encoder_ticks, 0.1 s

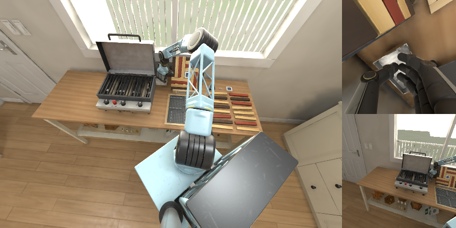R joints 48 69 38 74 -43 46 -106, 812 -358 66, 11 5 -99, -24 97 2, 0, tips 0 -12 176, 30 5 177, 0 8 179, -30 5 178. Torso joints 597. Base. Camera -5 161 954, 42 -32 -85, -60 -80 0
2595,2838,2476,2888,1564,2571,836,0,0,-12,176,30,5,177,0,8,179,-30,5,178,597,0,0,2048

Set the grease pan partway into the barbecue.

2591,2852,2469,2881,1561,2561,836,0,0,-10,175,30,5,177,0,5,178,-30,5,178,597,0,0,2048
